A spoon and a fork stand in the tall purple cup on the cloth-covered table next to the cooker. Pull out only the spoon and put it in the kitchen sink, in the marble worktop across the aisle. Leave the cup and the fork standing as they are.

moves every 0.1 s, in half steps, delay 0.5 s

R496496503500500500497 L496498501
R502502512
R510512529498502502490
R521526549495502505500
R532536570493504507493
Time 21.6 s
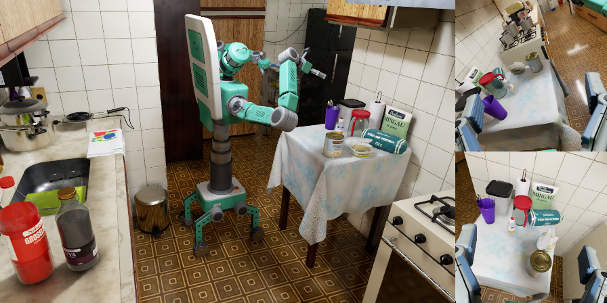C527 R622601672582546535539500408116e567636595 L580622786544523413410521461116e489604885

R538544581493504509500
R539548587493504509493
R539548589493504509500
R541548589491504507493
R541548589491504507500
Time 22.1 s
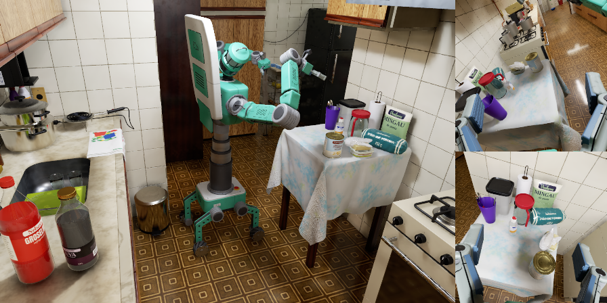C527 R625605680581549533538499408102e570633597 L580622786544523413410521461116e489604885

R541548589493506509493
R541550589493506509500e558472583
R541550589493504509492
R541548589493504509500
R541546589493504509493
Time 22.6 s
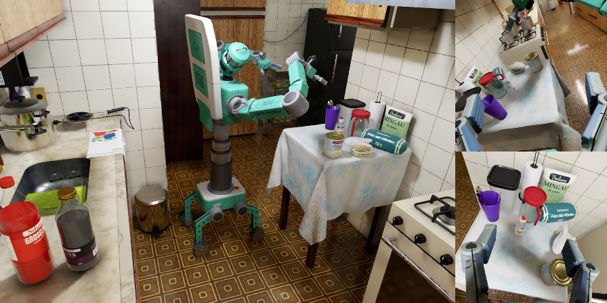C527 R637619702578558525534495406085e582621610 L580622786544523413410521461116e489604885

R541548589493504507500
R541548589493504507493
R541548589493504509500
R541546587493504509493 L498496500
R541548587493504509500
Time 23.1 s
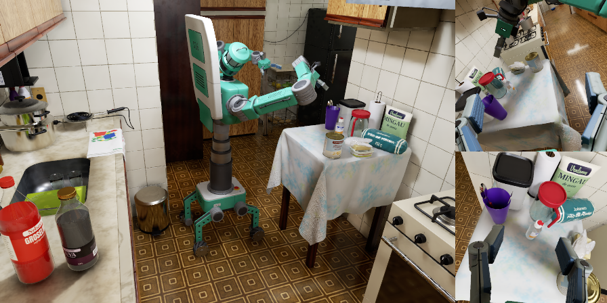C527 R649633726573566517530492405065e596613631 L580622786544523413410521461116e489604885

R543548587493504509494e524526614
R540546583493504507500
R537542577493504507497
R531532562495504505500
R523524545499502504500
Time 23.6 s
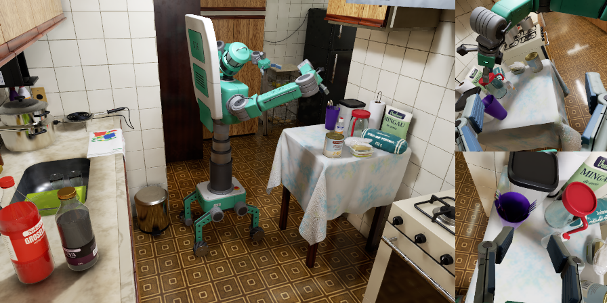C527 R660647749568573510527487405048e606612658 L580622786544523413410521461116e489604885

R514510524500500502500
R505502507500500500500
hold
hold
hold
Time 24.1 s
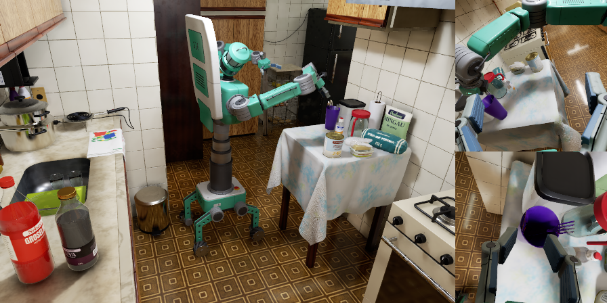C527 R670659769562578502524483405038e609618686 L580622786544523413410521461116e489604885

hold
R497494496
R497492494
hold
hold
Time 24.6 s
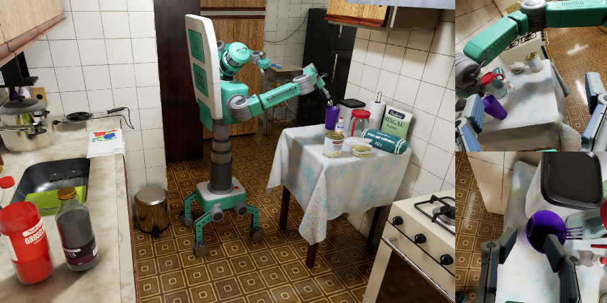C527 R672660772562579502524483405038e609620691 L580622786544523413410521461116e489604885

hold
R506504497
R512512496
R520524497502500498500
R524530499
R526534498500498498500
R526530498499498496500
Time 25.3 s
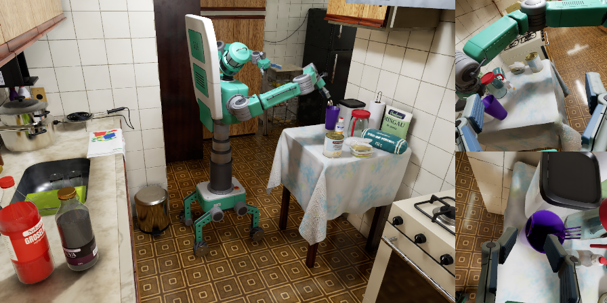C527 R672659771562578502524483405038e609619690 L580622786544523413410521461116e489604885

R520522497
R514514498
R508504497
hold
hold
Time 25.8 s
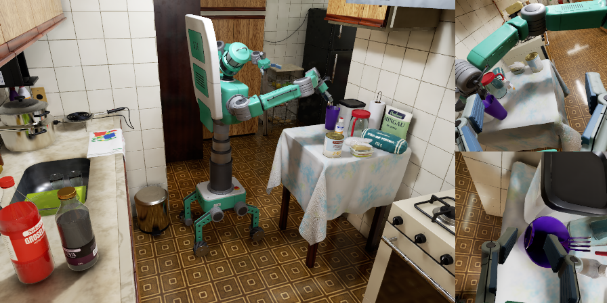C527 R678667772563578502525483405038e610623691 L580622786544523413410521461116e489604885

R497498496502498500462
hold
R497498496500500500500
hold
R498496498
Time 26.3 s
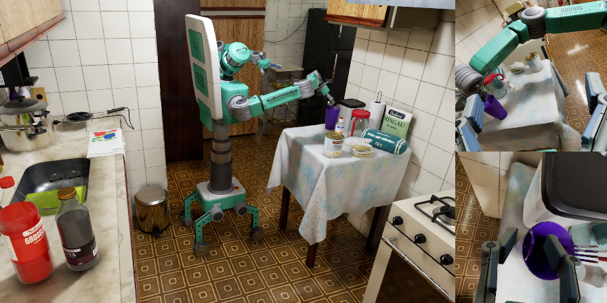C527 R681670772564577503525483405038e611626692 L580622786544523413410521461116e489604885

hold
hold
hold
R498482498
R498466498
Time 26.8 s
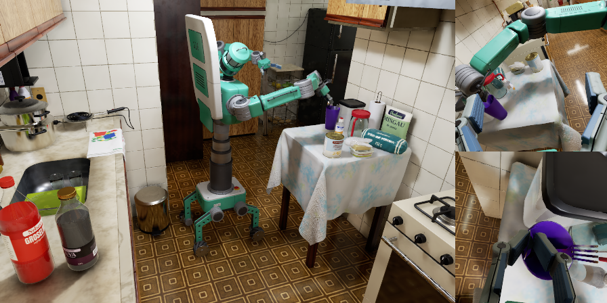C527 R681670772564577503525483405007e611626692 L580622786544523413410521461116e489604885

R498446498500498498500
R497432496500496498500
R497414496500494500500
R499404496500492502500
R498396498500490502500
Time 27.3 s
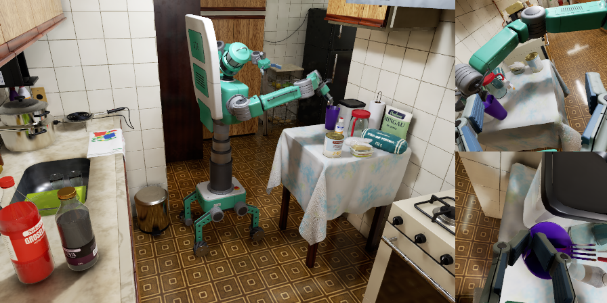C527 R681668772564577503525483405007e611626692 L580622786543523413410521461116e489604885

R497394496500488502500
R497392494500488502500
R495398491500488502500
R489418477500490502500
R480442460502492502500
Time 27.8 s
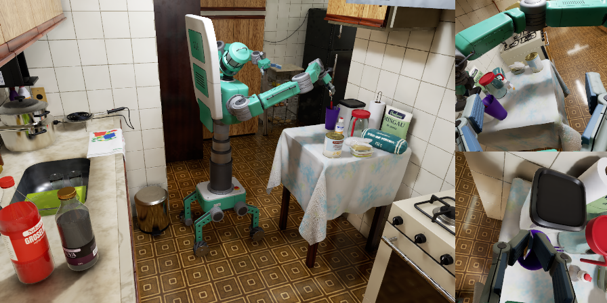C527 R681648772563577506530483406007e608618693 L580622786543523413410521461116e489604885

R472470435505494505500
R464492418507498507500
R458512407507498507500e516512385
R453518402509500509500
R455522399509500509500
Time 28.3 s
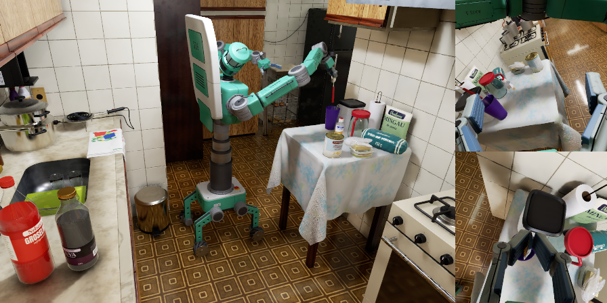C527 R679624769561579512540483410007e603609695 L579622787543523413410521461116e489604885

R454520404507500509500 L498498498
R457520411505500509500
R460518419505500509500
R469514438505500507500
R478508457
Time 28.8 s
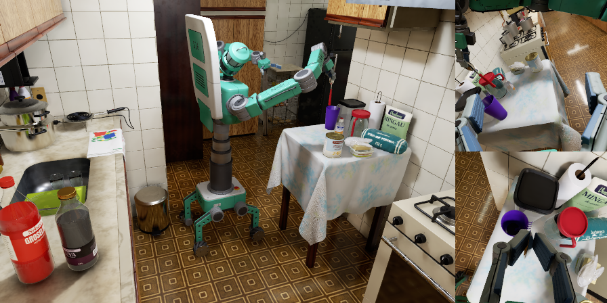C527 R669625748556580519543492410007e605608667 L580622786543523413410521461116e489604885

R487502480
hold
R498498500
hold
hold
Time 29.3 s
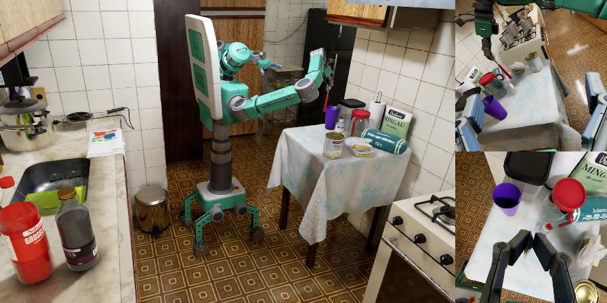C527 R660629728551582524543500410007e602614642 L580622786543523413410521461116e489604885

hold
hold
R496496503
hold
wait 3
B500498495
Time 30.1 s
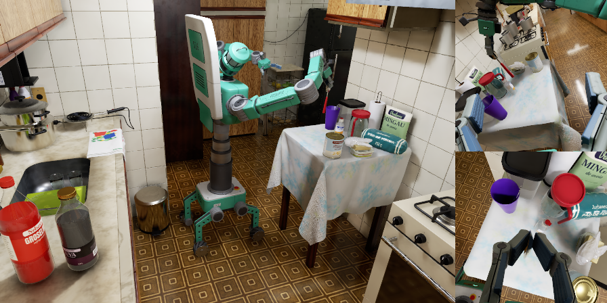C527 R659630726551583524543499410007e601614639 L580622786543523413410521461116e489604885

B499493487
B498488477
R499498492502500502500 B497483467
R500500488 B496478458
B495474450
B494471442
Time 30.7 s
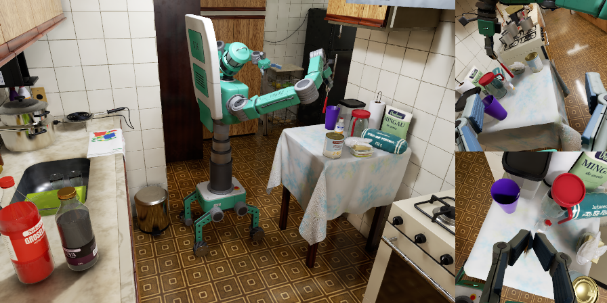C527 R659630725551583524543499410007e600614639 L580622786543523413410521461116e490604885

B493468435
B492465429
B492462424
B492460421
B491459418
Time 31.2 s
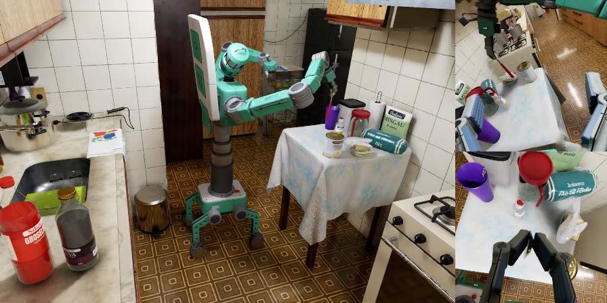C527 R657630695553583517531500405007e588615616 L587622765531523408406521473116e510603874

B490459417
B490458416
B491459417
B491460419
B491462422
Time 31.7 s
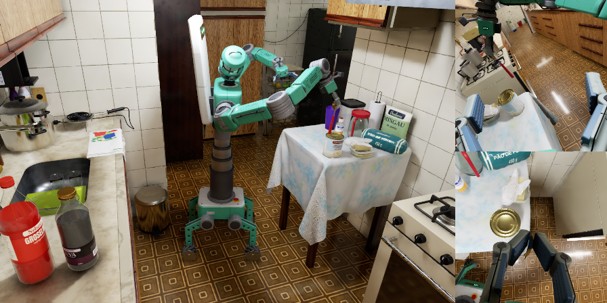C527 R642630635556583503505500400007e554615577 L592622721506523403402521499116e547603846

B492464427
B493467433
B494470440
B495473447
B496477455
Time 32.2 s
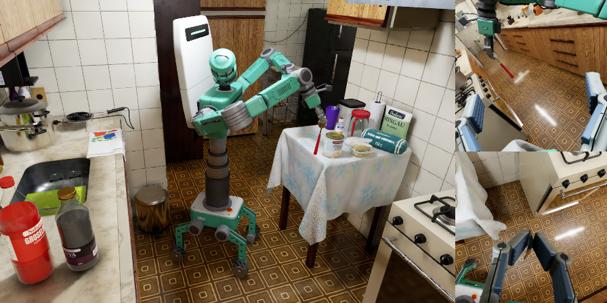C527 R605630573554583486475500403007e504615545 L583622670477523406406521528116e577604804

B497482464
B498487474
B498492483
hold
B501500496
